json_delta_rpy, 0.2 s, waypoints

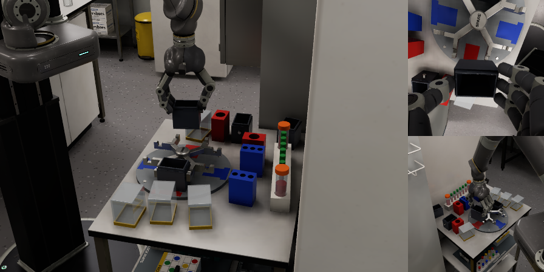R 450 216 1005, -1 -1 -100, -82 -58 1, 69, tips 0 -47 175, 30 44 178, 0 46 178, -30 45 178. Base. Camera 1343 -735 1637, -57 65 -50, 76 65 -2

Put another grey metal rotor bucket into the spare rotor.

{"arm": {"position": {"x": 23.5, "y": -14.1, "z": -14.8}, "rotation": {"roll": 0.0, "pitch": 0.0, "yaw": -8.1}, "grip": 0.36, "thumb": {"thumb_x": 0.0, "thumb_y": 30.3, "thumb_z": -6.9}, "index": {"index_x": 0.0, "index_y": -15.5, "index_z": -2.2}, "middle": {"middle_x": 0.0, "middle_y": -16.8, "middle_z": -2.3}, "ring": {"ring_x": 0.0, "ring_y": -16.7, "ring_z": -2.3}}}
